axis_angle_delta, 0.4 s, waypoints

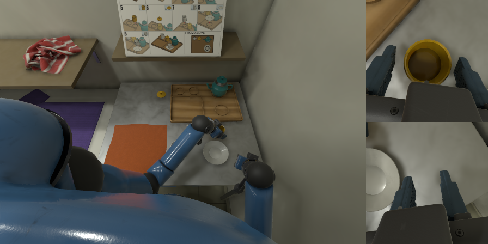R 381 -161 95, 50 -4 -87, -8 -100 0, 36. L 535 -28 38, 47 -39 -79, -64 -77 0, 83. Base. Head 19 57. Camera 96 23 738, 51 18 -84, 32 -95 0

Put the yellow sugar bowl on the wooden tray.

right position: 0.0 0.0 0.0
left position: 0.0 0.0 0.0; gripper: 4.3
base: 0.0 0.0 0.0
head: -0.1 0.0
